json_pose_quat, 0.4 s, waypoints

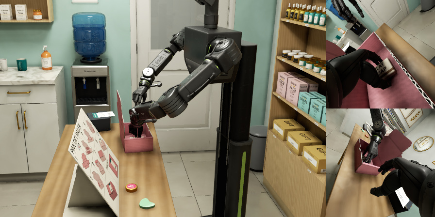R 307 -302 123, 17 20 -96, 63 73 26, 49, tips 13 8 105, 20 70 105, 6 70 105, -8 33 56, -18 33 50. L 370 -111 20, 0 0 -100, 11 99 0, 56, tips 13 -5 105, 20 -74 105, 5 -74 105, -8 -33 53, -18 -33 47. Base. Camera 802 1561 768, -30 -90 -32, -95 31 1
{"right": {"position": [0.307, -0.302, 0.123], "rotation": [0.043, 0.345, 0.929, 0.125], "gripper": 0.049, "thumb": [0.013, 0.008, 0.105], "index": [0.020, 0.070, 0.105], "middle": [0.006, 0.070, 0.105], "ring": [-0.008, 0.033, 0.056], "little": [-0.018, 0.033, 0.050]}, "left": {"position": [0.370, -0.111, 0.020], "rotation": [0.001, 0.054, 0.999, -0.002], "gripper": 0.056, "thumb": [0.013, -0.005, 0.105], "index": [0.020, -0.074, 0.105], "middle": [0.005, -0.074, 0.105], "ring": [-0.008, -0.033, 0.053], "little": [-0.018, -0.033, 0.047]}, "base": [0.000, 0.000, 0.000]}

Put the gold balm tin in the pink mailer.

{"right": {"middle": [0.005, 0.070, 0.105], "little": [-0.017, 0.033, 0.050]}, "left": {"position": [0.369, -0.111, 0.038], "rotation": [0.018, 0.054, 0.998, -0.005], "ring": [-0.008, -0.034, 0.055], "little": [-0.018, -0.033, 0.050]}}
